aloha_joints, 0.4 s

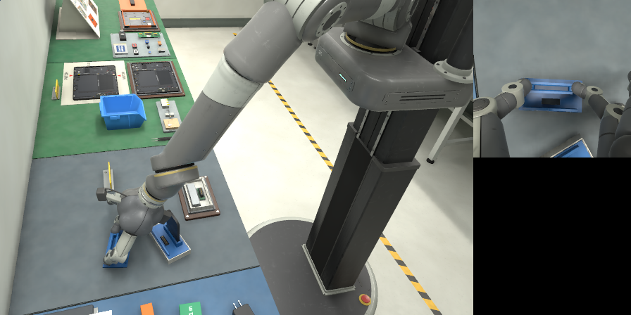R joints -40 75 -22 92 9 -9 132, 691 177 26, 51 -8 -86, -17 -99 0, 61, tips 0 -44 175, 30 114 166, 0 41 178, -30 112 167. Torso joints 957. Base. Camera 614 763 771, -24 -73 -64, -97 23 10
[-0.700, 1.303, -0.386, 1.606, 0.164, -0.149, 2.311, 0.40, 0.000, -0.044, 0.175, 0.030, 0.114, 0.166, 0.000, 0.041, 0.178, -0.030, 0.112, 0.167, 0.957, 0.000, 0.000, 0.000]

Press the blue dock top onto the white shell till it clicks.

[-0.702, 1.274, -0.387, 1.630, 0.161, -0.146, 2.303, 0.31, 0.000, -0.034, 0.174, 0.030, 0.101, 0.174, 0.000, 0.025, 0.175, -0.030, 0.103, 0.173, 0.957, 0.000, 0.000, 0.000]
